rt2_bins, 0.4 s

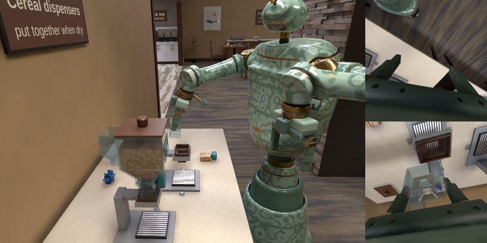R 535 -38 1002, 32 -12 -94, 34 94 0, 75. L 324 391 1038, 0 0 -100, 0 100 0, 110. Base. Camera 767 857 1375, -27 -89 -37, -96 30 -3

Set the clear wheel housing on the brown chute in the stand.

0 119 157 105 128 128 128 103 128 128 128 128 128 128 0 128 128 128
